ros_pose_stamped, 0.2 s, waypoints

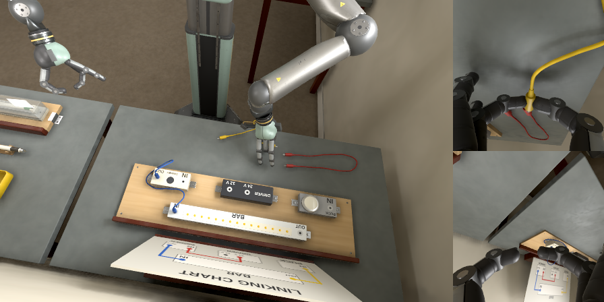R 477 -347 1063, 44 31 -84, -69 72 -10, 22, tips 0 -21 129, 23 103 129, 0 19 131, -23 103 129. L 452 350 884, 14 38 -91, -98 21 -6, 6, tips 0 14 129, 23 -77 145, 0 -9 131, -23 -78 145. Base. Camera 937 195 1722, -46 -2 -89, -16 99 6
right_pose: {position: {x: 0.4772, y: -0.3472, z: 1.0632}, orientation: {x: -0.372, y: 0.884, z: 0.062, w: 0.276}}
right_gripper: {position: 0.0225}
right_thumb: {thumb_x: 0.0000, thumb_y: -0.0208, thumb_z: 0.1291}
right_index: {index_x: 0.0230, index_y: 0.1025, index_z: 0.1291}
right_middle: {middle_x: 0.0000, middle_y: 0.0193, middle_z: 0.1308}
right_ring: {ring_x: -0.0230, ring_y: 0.1025, ring_z: 0.1290}
left_pose: {position: {x: 0.4519, y: 0.3498, z: 0.8841}, orientation: {x: -0.619, y: 0.757, z: 0.104, w: 0.180}}
left_gripper: {position: 0.0058}
left_thumb: {thumb_x: 0.0000, thumb_y: 0.0142, thumb_z: 0.1287}
left_index: {index_x: 0.0230, index_y: -0.0768, index_z: 0.1452}
left_middle: {middle_x: 0.0000, middle_y: -0.0093, middle_z: 0.1313}
left_ring: {ring_x: -0.0230, ring_y: -0.0779, ring_z: 0.1454}
base: {forward: 0.0000, left: 0.0000, turn_left: 0.000}

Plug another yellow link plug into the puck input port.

right_pose: {position: {x: 0.4760, y: -0.3466, z: 1.0640}, orientation: {x: -0.377, y: 0.882, z: 0.065, w: 0.274}}
right_thumb: {thumb_x: 0.0000, thumb_y: -0.0222, thumb_z: 0.1286}
right_index: {index_x: 0.0230, index_y: 0.1030, index_z: 0.1295}
right_middle: {middle_x: 0.0000, middle_y: 0.0194, middle_z: 0.1308}
right_ring: {ring_x: -0.0230, ring_y: 0.1024, ring_z: 0.1292}
left_pose: {position: {x: 0.4625, y: 0.3465, z: 0.8841}, orientation: {x: -0.589, y: 0.782, z: 0.096, w: 0.180}}
left_gripper: {position: 0.0000}
left_thumb: {thumb_x: 0.0000, thumb_y: 0.0040, thumb_z: 0.1217}
left_index: {index_x: 0.0230, index_y: -0.0769, index_z: 0.1451}
left_middle: {middle_x: 0.0000, middle_y: 0.0077, middle_z: 0.1193}
left_ring: {ring_x: -0.0230, ring_y: -0.0777, ring_z: 0.1455}
base: {forward: 0.0001, left: 0.0002, turn_left: 0.000}
